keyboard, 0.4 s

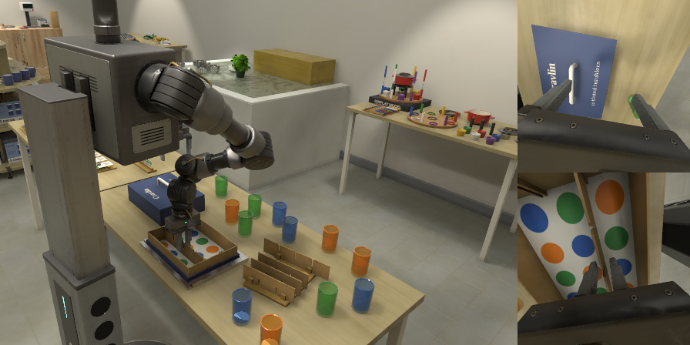R -219 812 1164, 0 100 -1, -75 -1 -67, 22. L -320 658 1601, 0 100 0, 79 0 62, 110. Base. Camera 1654, 2 41 91, 100 -4 0

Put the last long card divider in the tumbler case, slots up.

R> r21
